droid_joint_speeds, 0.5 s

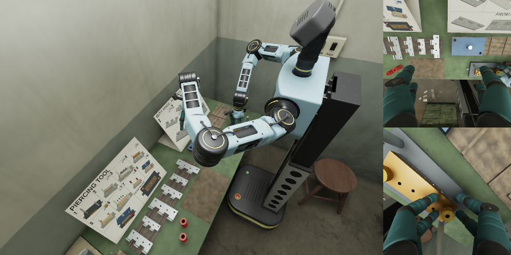R joints 81 31 -124 120 -119 62 -35, 300 -94 70, 0 0 -100, 69 -72 0, 31, tips 19 -24 131, 19 24 131, -19 24 131, -19 -23 131. L joints 112 61 -100 115 -76 94 -37, 424 237 362, 0 0 -100, 0 -100 0, 112, tips 19 66 131, 19 -66 131, -19 -66 131, -19 66 131. Torso joints 791. Base. Camera 84 742 1002, 37 -54 -75, -87 -49 -8

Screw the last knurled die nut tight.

[0.14, -0.14, -0.16, 0.04, 0.01, -0.12, -0.93, 0.73, 0.000, 0.000, 0.000, 0.000, 0.000, 0.000, 0.000, 0.000, 0.000, 0.000, 0.000, 0.000, 0.00, 0.00, 0.00, 0.00, 0.00, 0.00, 0.00, 0.00, 0.000, 0.000, 0.000, 0.000, 0.000, 0.000, 0.000, 0.000, 0.000, 0.000, 0.000, 0.000, 0.001, 0.000, 0.000, 0.000]
